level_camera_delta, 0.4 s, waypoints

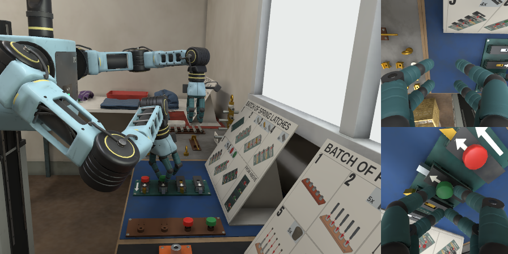R -56 368 884, 18 97 17, -68 0 73, 22, tips 19 -19 131, 19 20 131, -19 7 127, -19 -8 127. L 26 229 1093, 0 100 -1, 10 -1 -99, 30, tips 19 23 131, 19 -23 131, -19 -23 131, -19 23 131. Base. Camera 419, 1 24 97, 100 -4 0

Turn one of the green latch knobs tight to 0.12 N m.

R486492505500397500504t500497500i500502500m500510502r500490502 L500500500500500500501t500501500i500500500m500500500 B500500500
